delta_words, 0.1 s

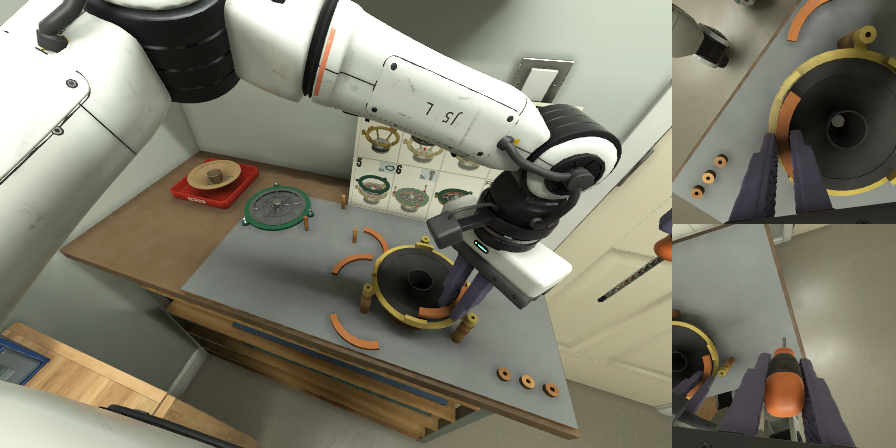R 367 184 178, 0 100 0, 72 0 -69, 29. L 180 367 191, 0 100 0, -45 0 89, 14. Base. Head 15 45. Camera 477, 0 71 71, 100 0 0

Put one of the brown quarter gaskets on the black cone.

R right 0 close 10 L down 9 ccw 1 close 6 B500500500
